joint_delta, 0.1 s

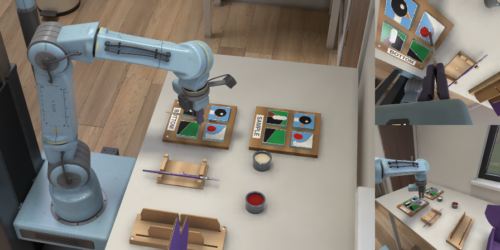R joints -19 -2 -13 101 -24 91 111, 423 46 108, 6 6 -100, 73 -68 0, 6. Torso joints 199. Camera 672 -1070 1193, -17 70 -70, 98 21 -3

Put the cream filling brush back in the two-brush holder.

R525460482567593364602494
